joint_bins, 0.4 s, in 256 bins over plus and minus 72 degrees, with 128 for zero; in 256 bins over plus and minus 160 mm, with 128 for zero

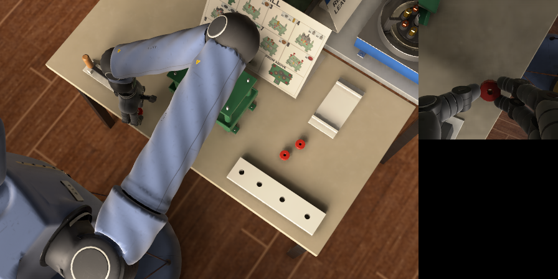R joints 102 -2 -128 119 -50 -7 2, 486 112 798, -1 1 -100, -93 -38 0, 21, tips 0 -22 176, 15 22 178, -15 20 178. Torso joints 733. Base. Camera 196 -504 2509, 19 20 -96, 59 -81 -5

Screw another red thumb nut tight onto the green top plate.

142 133 131 139 130 135 99 9 128 129 127 128 128 128 128 128 128 128 128 128 128
